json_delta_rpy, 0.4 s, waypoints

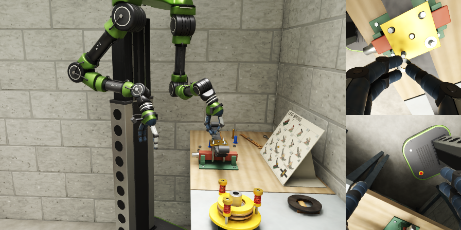R 193 -234 1018, -1 1 -100, -94 35 1, 103, tips 0 -61 145, 12 59 147, -12 59 147. L 380 58 1031, 0 0 -100, 100 3 0, 4, tips 0 12 145, 12 -10 147, -12 -9 147. Base. Camera 976 -1180 1435, -55 80 -23, 82 57 1

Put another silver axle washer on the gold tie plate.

{"right": {"position": {"x": 0.1, "y": -0.1, "z": 0.0}, "rotation": {"roll": 0.0, "pitch": 0.1, "yaw": 0.0}, "thumb": {"thumb_x": 0.0, "thumb_y": -0.2, "thumb_z": 0.0}, "index": {"index_x": 0.0, "index_y": -0.1, "index_z": -0.7}, "middle": {"middle_x": 0.0, "middle_y": -0.1, "middle_z": -0.7}}, "left": {"position": {"x": -0.6, "y": 0.1, "z": -20.9}, "grip": 0.00, "thumb": {"thumb_x": 0.0, "thumb_y": -8.9, "thumb_z": -4.2}, "index": {"index_x": 0.0, "index_y": 7.0, "index_z": -3.0}, "middle": {"middle_x": 0.0, "middle_y": 7.4, "middle_z": -3.2}}}
